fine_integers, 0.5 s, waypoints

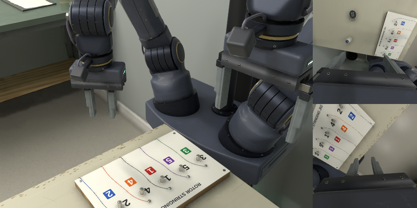R 435 -38 999, 0 0 -100, 62 -78 0, 36. L 393 307 1139, 0 0 -100, 0 -100 0, 110. Camera 771 482 1414, -59 -60 -55, -71 70 -1
43478,-3838,99893,29615,10371,-65,3606,39288,30696,113895,31410,5,-30,11000

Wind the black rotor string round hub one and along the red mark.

42704,1165,92766,26271,17290,-37,2406,39281,30699,113897,31412,6,-14,11000
